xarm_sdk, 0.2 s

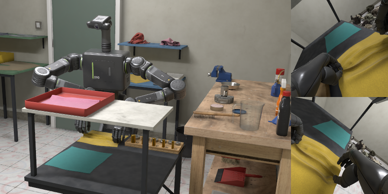R 377 1 46, 3 9 -100, 100 -7 3, 37, tips 15 21 124, 21 73 126, 4 73 125, -13 74 122, -28 76 110. L 403 195 14, 2 -10 -100, -99 15 -3, 0, tips 15 -47 120, 21 -58 125, 4 -57 124, -12 -54 122, -28 -56 110. Base. Camera 2230 745 767, -95 -20 -25, -22 98 3
right.set_servo_cartesian([376.7, 1.1, 45.5, 178.4, -5.3, 86.4])
right.set_gripper_position(329)
right.move_thumb(14.9, 21.1, 124.4)
right.move_index(20.9, 73.0, 125.5)
right.move_middle(3.7, 73.4, 125.4)
right.move_ring(-12.7, 74.0, 121.6)
right.move_little(-27.5, 76.1, 109.8)
left.set_servo_cartesian([403.5, 194.7, 14.1, -178.2, -5.4, -98.6])
left.set_gripper_position(0)
left.move_thumb(15.3, -47.3, 119.7)
left.move_index(20.5, -58.2, 124.8)
left.move_middle(3.8, -56.9, 123.7)
left.move_ring(-12.4, -54.2, 121.9)
left.move_little(-28.0, -56.1, 109.5)
base.move(0.0, 0.0, 0.0)

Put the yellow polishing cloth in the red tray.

right.set_servo_cartesian([376.9, 1.9, 46.3, 178.4, -5.3, 86.4])
right.set_gripper_position(462)
right.move_thumb(15.0, 13.3, 124.3)
right.move_index(20.9, 80.4, 125.5)
right.move_middle(3.7, 80.8, 125.3)
right.move_ring(-12.6, 81.3, 121.5)
right.move_little(-27.5, 83.1, 108.8)
left.set_servo_cartesian([402.2, 196.3, 18.9, -178.7, -5.3, -98.4])
left.move_thumb(19.0, -70.0, 107.8)
left.move_index(20.0, -38.8, 116.6)
left.move_middle(4.7, -48.9, 120.5)
left.move_ring(-12.4, -53.0, 121.8)
left.move_little(-28.0, -54.7, 109.5)
base.move(0.0, -0.1, 0.0)
